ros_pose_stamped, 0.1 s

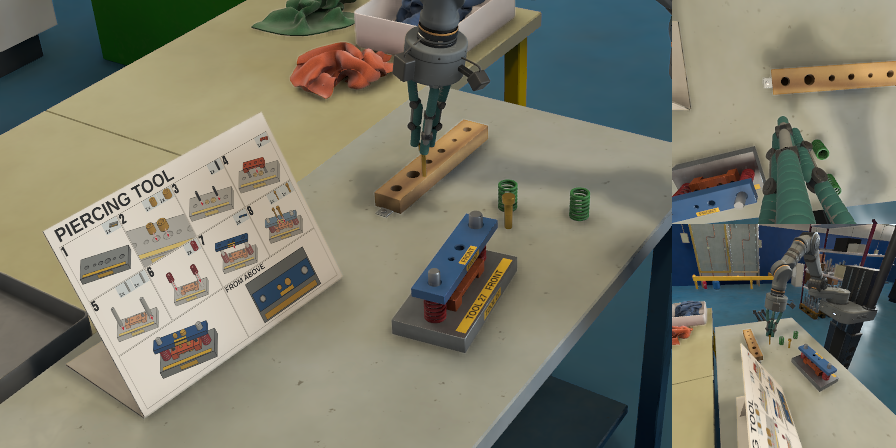R 598 146 152, 16 1 -99, 62 -78 9, 15. Base. Camera -315 1513 1081, 53 -65 -55, -80 -59 -8
pose: {position: {x: 0.5982, y: 0.1459, z: 0.1518}, orientation: {x: 0.940, y: 0.332, z: 0.077, w: 0.022}}
gripper: {position: 0.0148}
base: {forward: 0.0000, left: 0.0000, turn_left: 0.000}

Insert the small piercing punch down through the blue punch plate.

pose: {position: {x: 0.5621, y: 0.1873, z: 0.1605}, orientation: {x: 0.931, y: 0.358, z: 0.065, w: 0.017}}
gripper: {position: 0.0063}
base: {forward: 0.0000, left: -0.0001, turn_left: 0.000}
